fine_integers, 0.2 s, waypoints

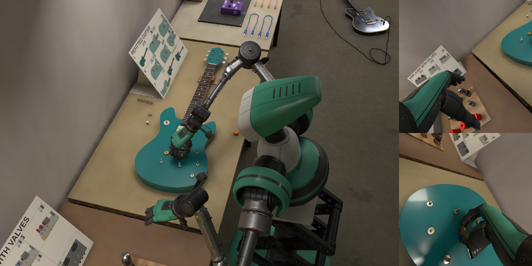R 475 -3 58, 2 -2 -100, 65 76 -1, 17, tips 16 32 122, 23 64 125, 6 65 124, -10 40 62, -21 40 56. L 337 415 259, 0 0 -100, -100 0 0, 96, tips 15 12 123, 21 -106 124, 4 -106 125, -13 -107 122, -28 -104 102. Base. Camera -24 992 1400, 26 -62 -74, -93 -36 -3
47544,-337,5820,10848,29235,-237,1728,1608,3228,12239,2282,6387,12456,629,6524,12392,-1025,4045,6219,-2136,3972,5613,33662,41544,25905,22209,-22213,14,9600,1502,1201,12308,2110,-10569,12423,396,-10622,12529,-1255,-10689,12155,-2815,-10439,10221,0,0,0

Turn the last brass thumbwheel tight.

47643,-271,5584,5759,30751,-179,2808,1508,2428,12439,2384,6801,12570,631,6782,12498,-1025,3945,6519,-2134,3873,5848,33676,41536,25849,22209,-22210,3,9600,1502,1199,12308,2110,-10566,12424,396,-10619,12530,-1255,-10691,12154,-2815,-10438,10222,-12,-1,0
